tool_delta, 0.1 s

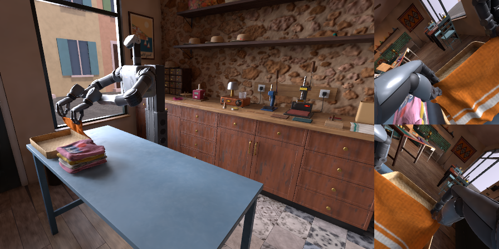R -898 372 1363, -10 99 -14, -56 -17 -81, 0, tips 16 41 123, 24 48 124, 6 51 125, -13 48 121. L -734 386 1246, -8 99 -11, 67 13 73, 0, tips 15 -39 123, 24 -53 124, 6 -54 125, -13 -47 121. Base. Camera 562, 1 30 95, 100 -2 0

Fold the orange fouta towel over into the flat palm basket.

R500514511501500500500t505532483i498481491m500488494r500500500 L498488511500500500500t506465482i498519490m500512494r500500500 B500500500
